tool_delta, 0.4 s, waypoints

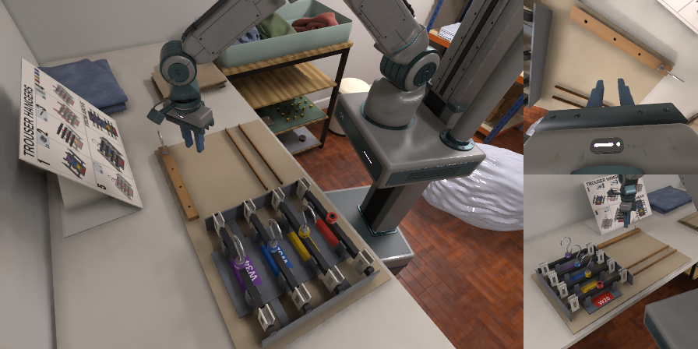R -157 509 550, 1 100 1, -88 0 48, 26. Base. Camera 647, 3 75 66, 100 -4 0

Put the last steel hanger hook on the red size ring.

R489613501499500406500 B500500500
